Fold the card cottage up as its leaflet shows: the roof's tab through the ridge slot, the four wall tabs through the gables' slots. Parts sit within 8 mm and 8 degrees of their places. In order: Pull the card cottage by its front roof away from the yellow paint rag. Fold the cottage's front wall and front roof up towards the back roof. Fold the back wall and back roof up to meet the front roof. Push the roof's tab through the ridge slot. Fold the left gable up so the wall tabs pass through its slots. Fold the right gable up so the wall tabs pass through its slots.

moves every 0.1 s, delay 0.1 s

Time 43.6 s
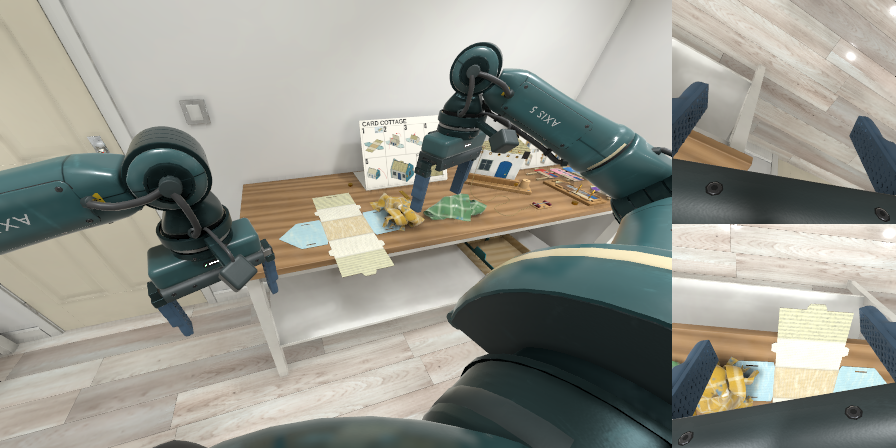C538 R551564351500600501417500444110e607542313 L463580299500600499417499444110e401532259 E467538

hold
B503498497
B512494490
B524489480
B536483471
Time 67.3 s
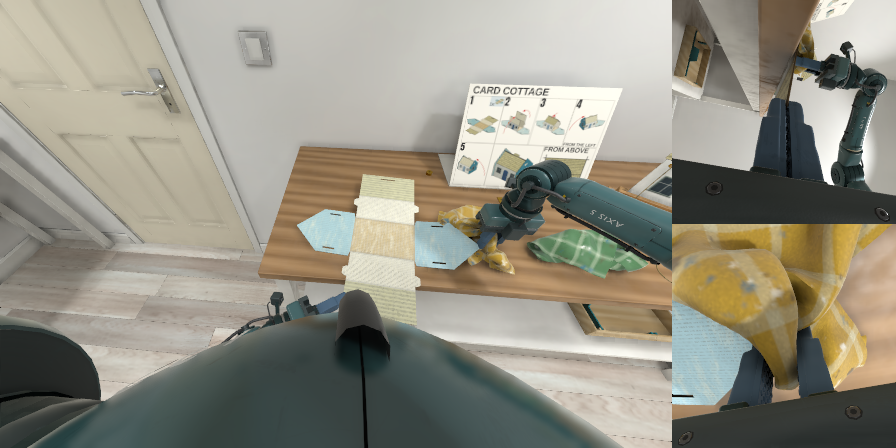C550 R596625338500600503600500491017e624560268 L507632305588501547500400501001e404605237 E504549

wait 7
R487504497
R489504497
R494504498
R500504499
R505503500
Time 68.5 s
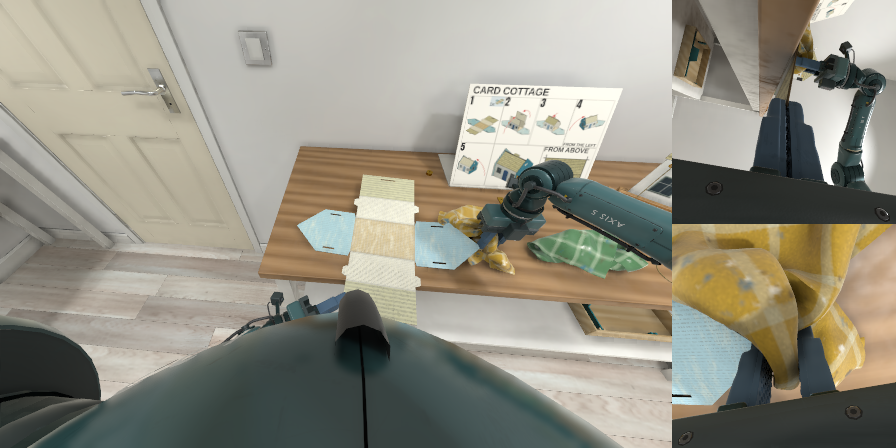C550 R597625338499600503600501492019e624560267 L508632305588501547500400501001e404605237 E504549

R509503500
R509502501
R507501501
hold
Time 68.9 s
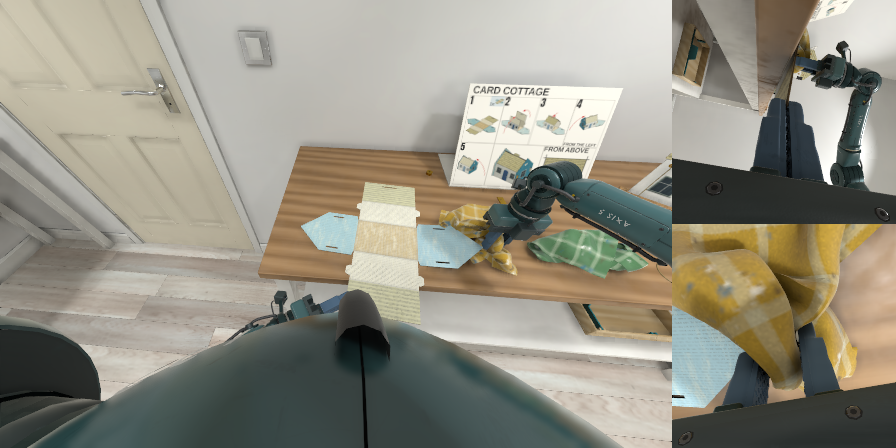C550 R601626339497600502600503493022e624560267 L510632306589501547500400502001e405605238 E504549

R502500500
hold
hold
hold
L500500500500500500513
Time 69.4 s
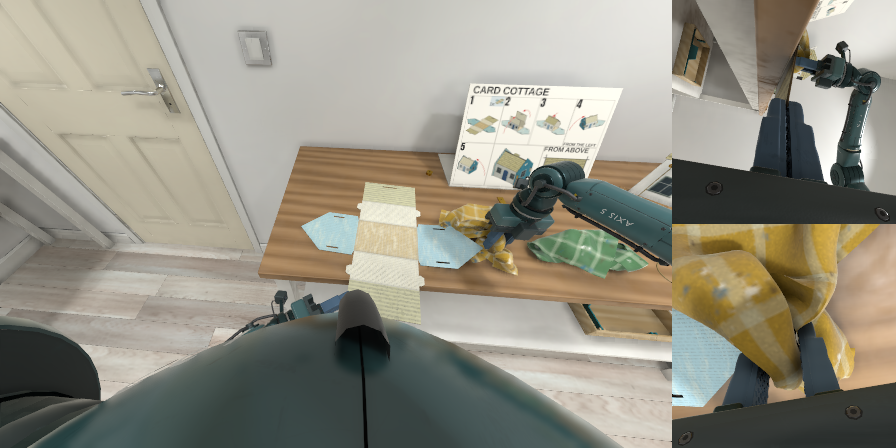C550 R602626339497600502600504493022e624560267 L510632306589501546500400502001e405605238 E504549

hold
hold
hold
L502500500500501500500
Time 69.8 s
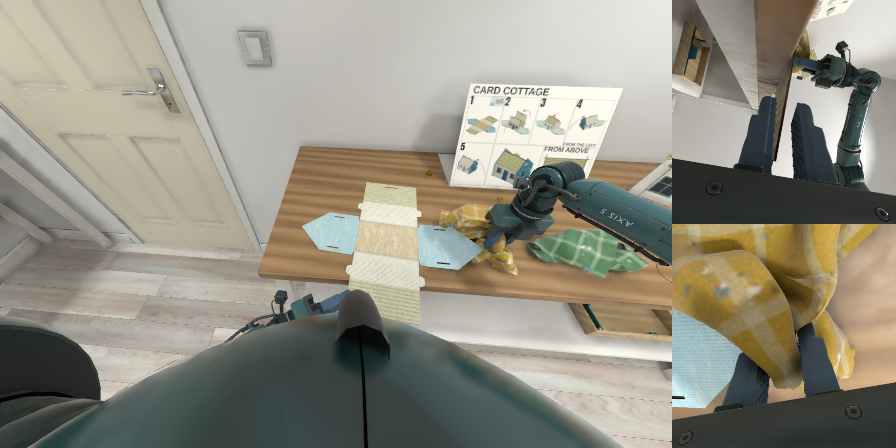C550 R602626339497600502600504493022e624560267 L510632306589501546500400502014e405605238 E504549

L507500500500503500500
L510500501501504500500
L510500501501504500500
L507500500500503500500
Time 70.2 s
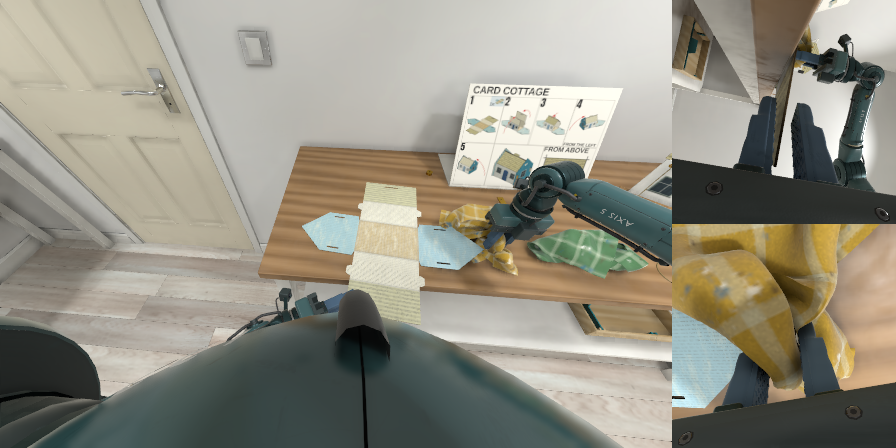C550 R602626339497600502600504493022e624560267 L512632306590500543500400501014e405606241 E504549

hold
hold
hold
R500500500500500500490 L500500500500500500486
R500500500500500500490
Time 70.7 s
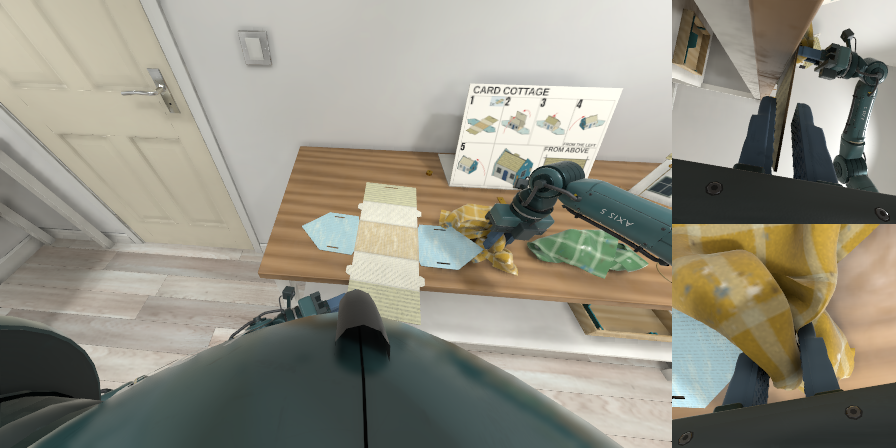C550 R602626339497600502600504493022e624560267 L514632306591500541500400501014e406606243 E504549

R500500500500500500491
R500500500500500500494
R500500500500500500495
hold
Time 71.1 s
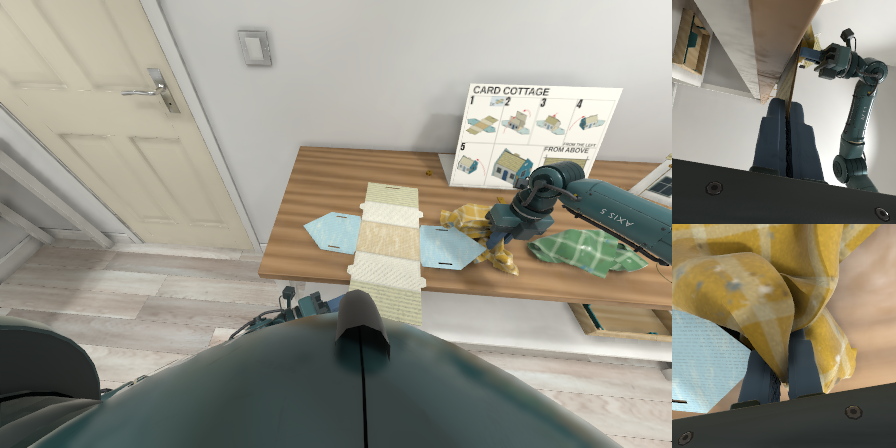C550 R601626339497600502600504493008e624560267 L514632306591500541500400501001e406606243 E504549

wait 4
R500500501 L498500500
R500500502 L496500499
R500500505 L491500496
R501500507 L486500494
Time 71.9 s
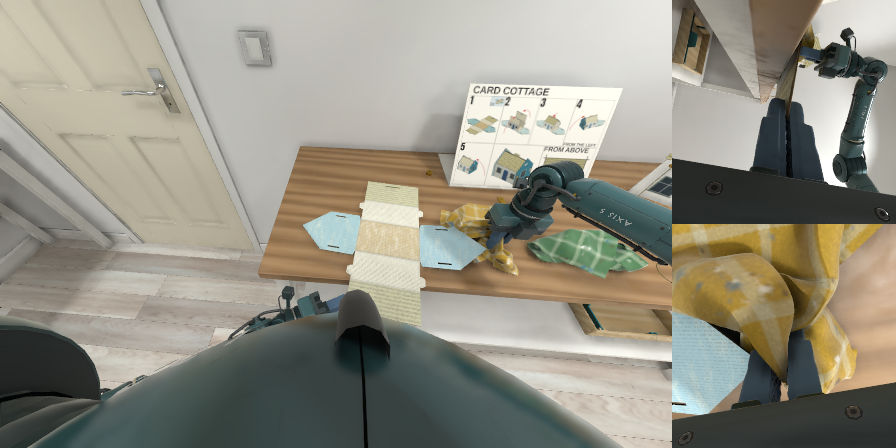C550 R601626339497600501600504493007e624560267 L513632306591500541500400501001e405606243 E504549

R501500508 L483500494
R502500509 L482500494
R502500508 L482501494
R503499506 L481501493
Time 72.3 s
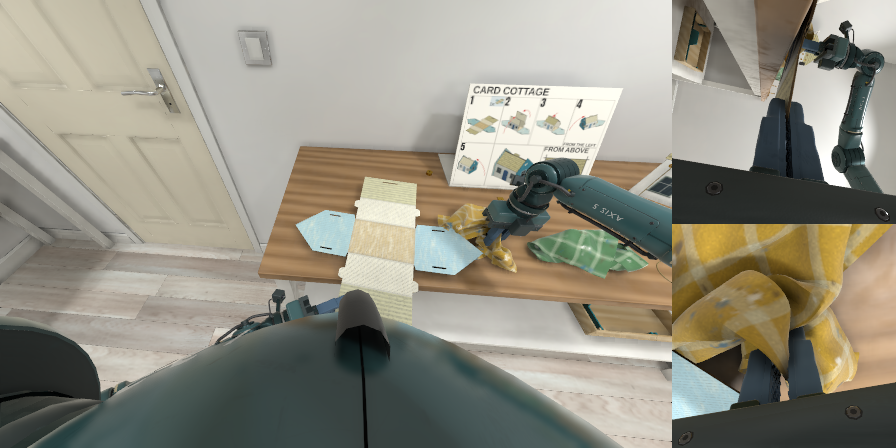C550 R601626342496600501600504494008e622561270 L507632303592500540500400501001e401603241 E504549

L483500493
L484500494
L488500497
L492500498
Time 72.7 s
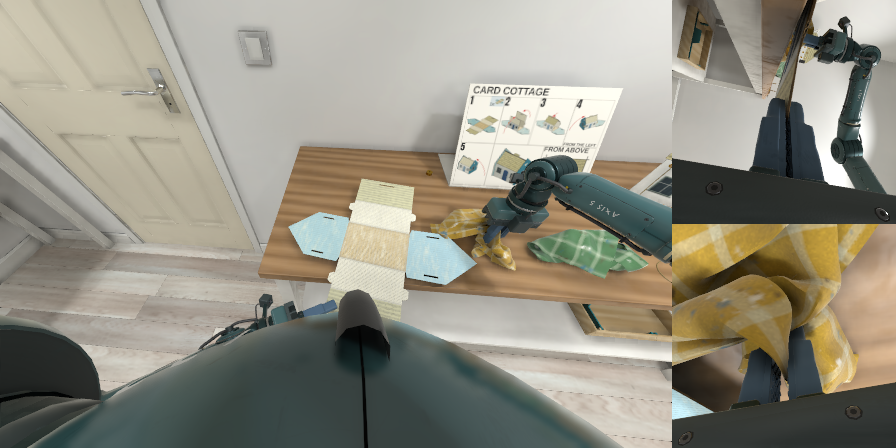C550 R602626344496600501600504493007e622561271 L500632300592500540500400501002e396599237 E504549

hold
hold
hold
hold
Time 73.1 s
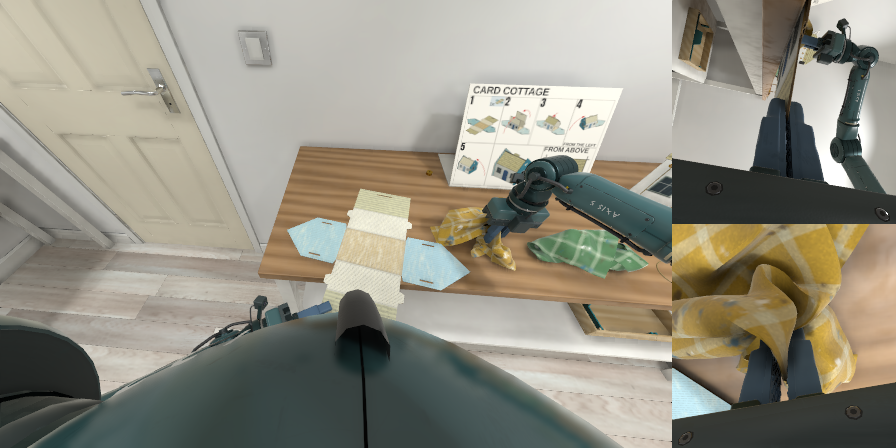C550 R602626344497600501600503493007e622561271 L498632300591501541500400501001e395598236 E504549

L500500500
hold
hold
L499500501
L497499501
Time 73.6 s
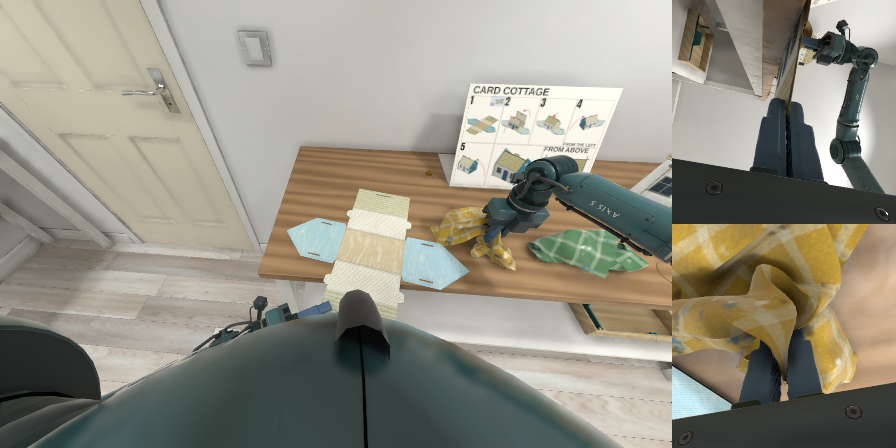C550 R602626344497600502600503493007e622561271 L498632300591500541500400501001e395598236 E504549

L492495503502501499500
L488490503503503499500
L483485505505504499500
R500500500500500500540 L480480506506504498500
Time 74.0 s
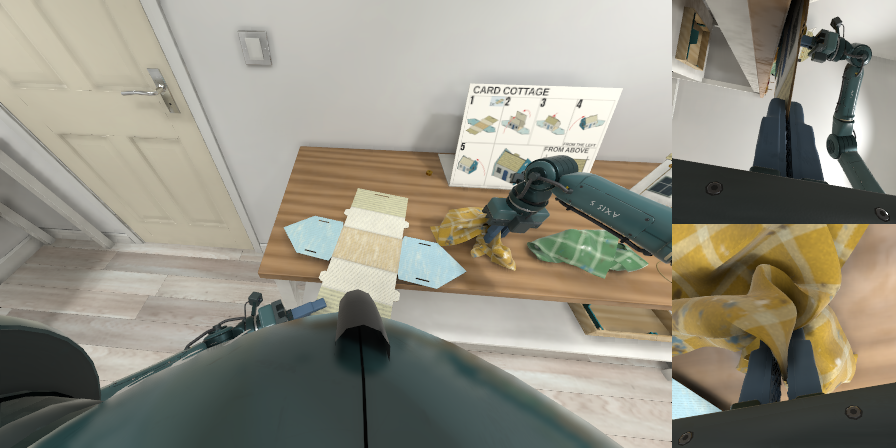C550 R602626344497600502600504493007e622561271 L494629301592499539499400499001e393597237 E504549

R500500500500500500540 L477475508507504497500
R500500500500500500540 L474472509507504497500
R500500500500500500540 L473470509506505497500
L473469509504505498500
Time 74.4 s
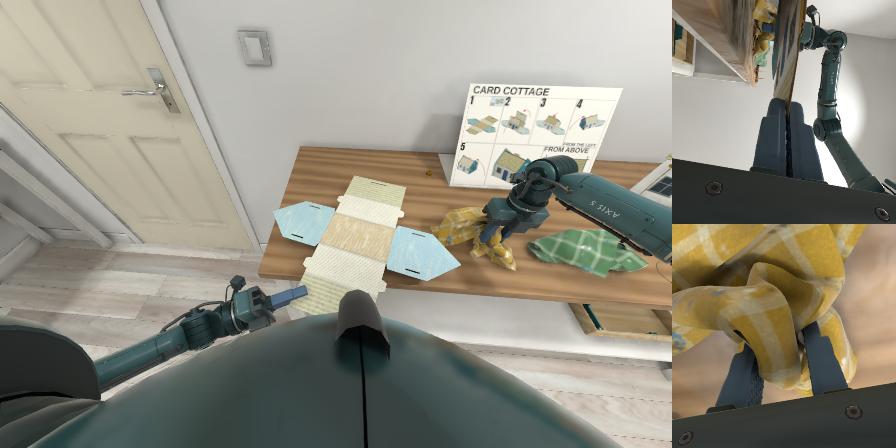C550 R602626343497600501600504493033e622561271 L484619304594492533496401490001e386589239 E504549

L473469509503505499500
L474471509502505499500
R500498500 L476473509501505499500e484472511
R500494501 L478477508500504499500
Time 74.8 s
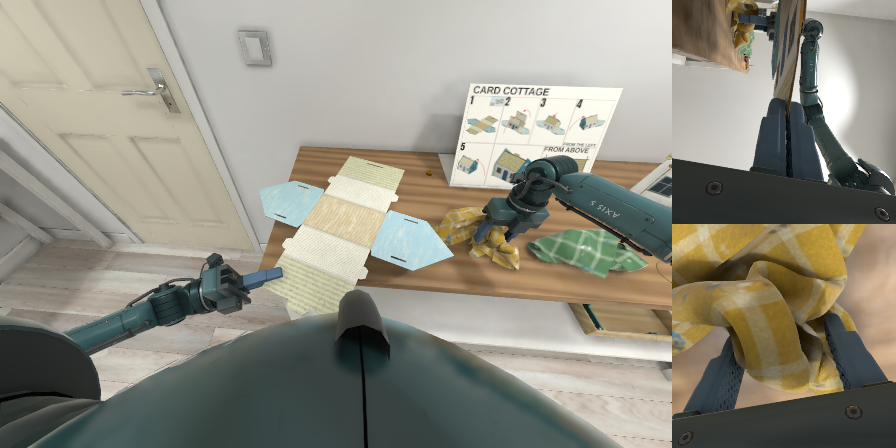C550 R602626343497600501600504493060e622561271 L473606308596490525493401487001e378578243 E504549

R500482501 L481483507500504499500
R500468500 L485489505
R501458500 L489495504500502500500
R500455500 L494499502
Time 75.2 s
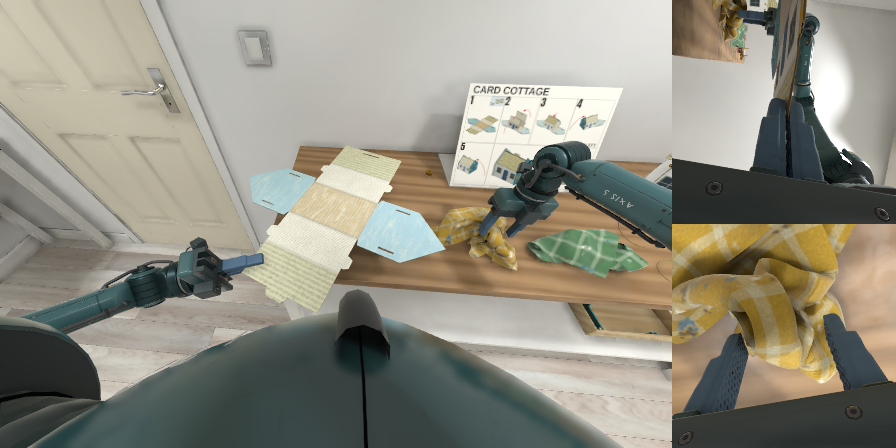C550 R602617344497600502600503493060e623558270 L466600310597489521492401487001e374569246 E504549

R500457500
R500462501
R500473500 L500500500501500499500
R500486500
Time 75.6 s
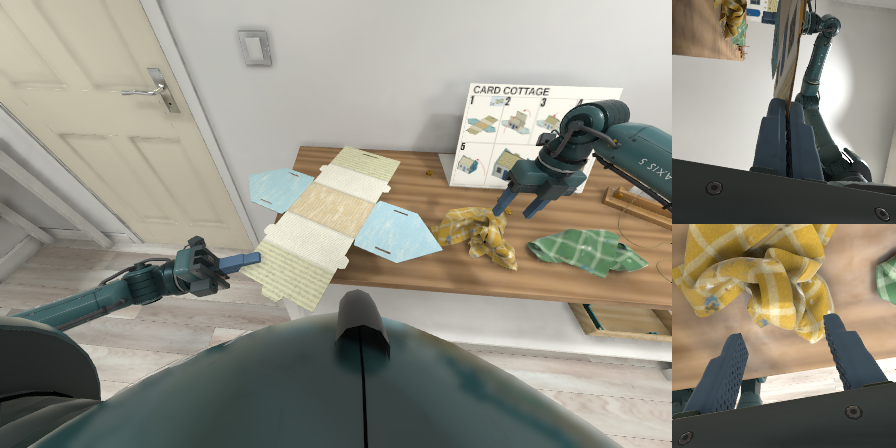C550 R602600344497600502600504493060e624553271 L465600311597490520492401487001e373569247 E504549

R500495500
hold
hold
hold
R499506501500500500520
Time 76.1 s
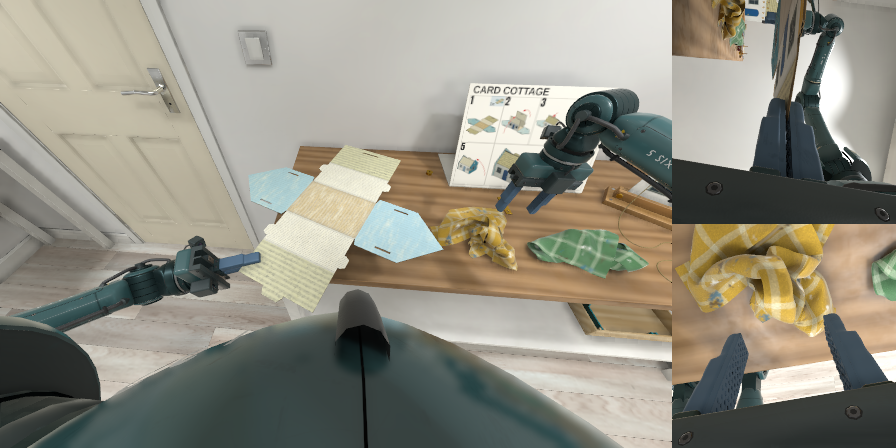C550 R602597344497600501600504493060e624551271 L465600311597489520491401487001e373569246 E504549

R498513503
R495527506
R492539508500501499500
R490546510
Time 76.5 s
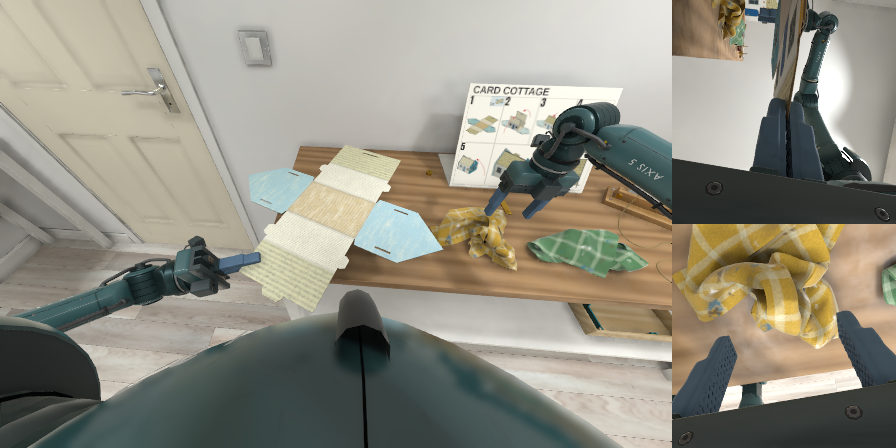C550 R600605346497600501600503493080e623553272 L465600311597489520491401487001e373569247 E504549

R491546510500500498500
R492542509
R493536508500500499460
R495524506500500499460
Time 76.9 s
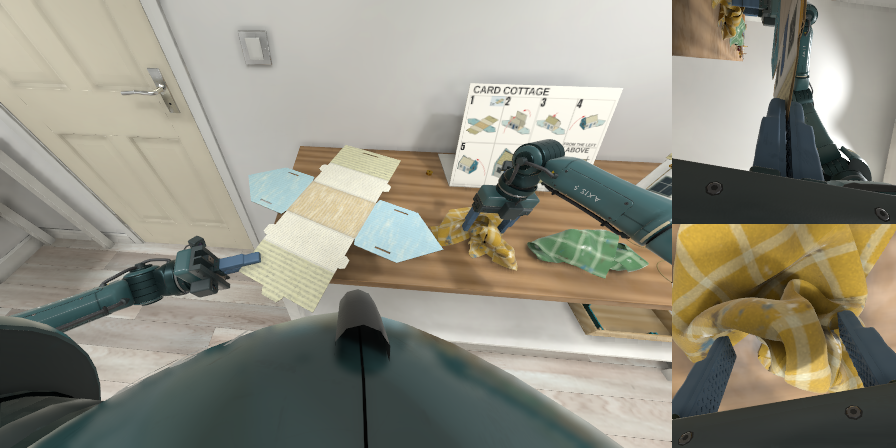C550 R597623349499600501600501492079e618561276 L465600311597489520491401487001e373569246 E504549

R497513503500500499490
R499505501501500500490
R500502500500500500490
R501500500500500500490
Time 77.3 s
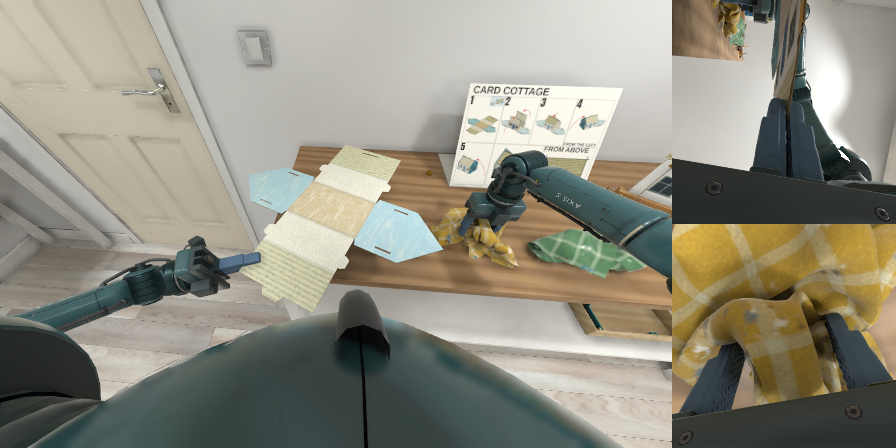C550 R596629351499600501600501492063e615563278 L465600311597489520491401487001e373569246 E504549

R502499500500500500490
R505499500500501500490
R508499499500500500490
R511499499500500500490
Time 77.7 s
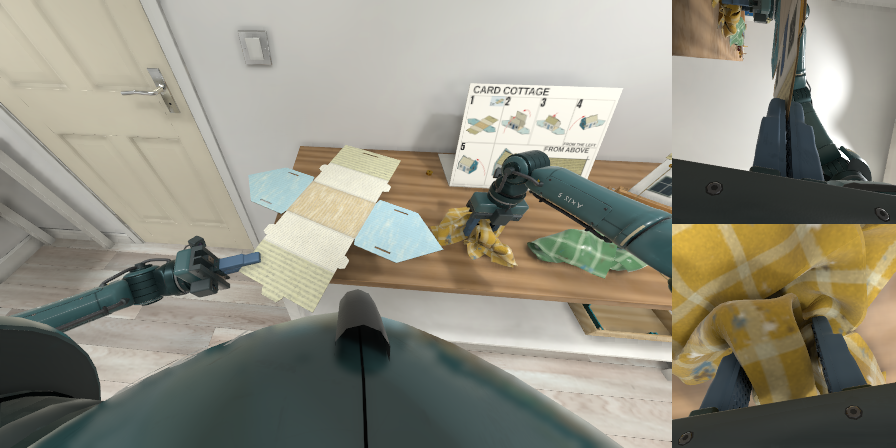C550 R597628351499600501600501492039e615563278 L465600311597489520491401487001e373569247 E504549

R514499499500500500490
R515500499500500500490
R516500498500500500490
R516500498500500500490
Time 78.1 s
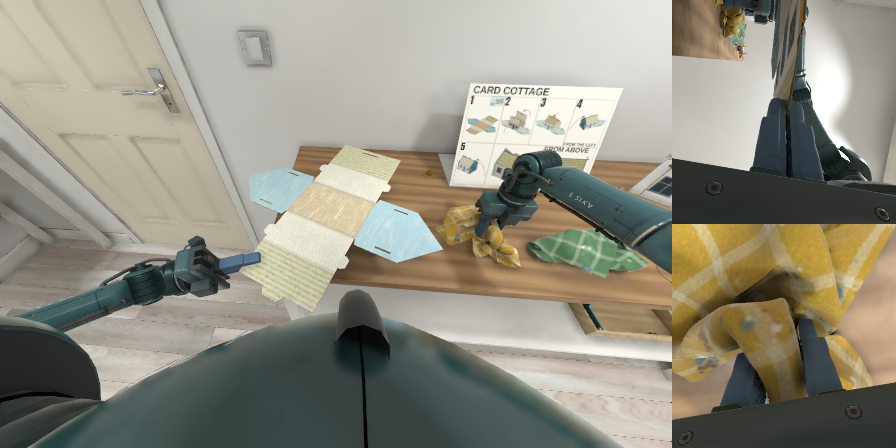C550 R603628350499600501600501492020e617563277 L465600311597489520491401487001e373569246 E504549

R515499499500500500491
R514499499500500500492
R513499499500500500493
R509500499500500500493
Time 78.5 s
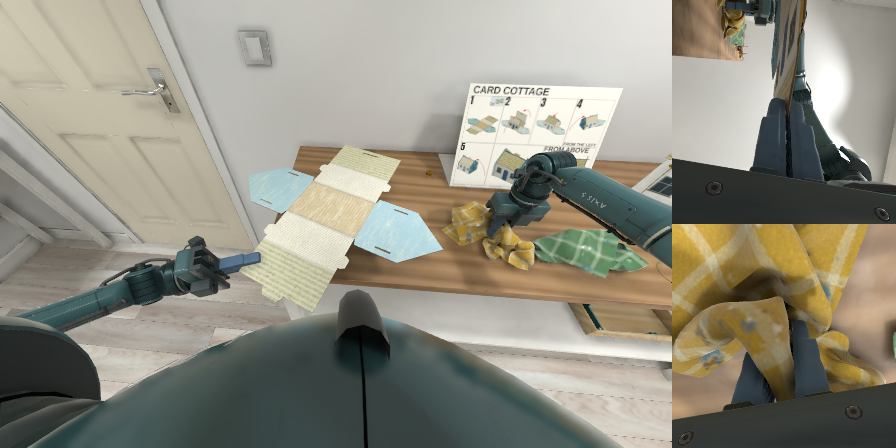C550 R608628350499600501600501492014e618562276 L465600311597489520491401487001e373569246 E504549

R504500500500500500540
R502500500500500500540
R501500500500500500536
R500500500
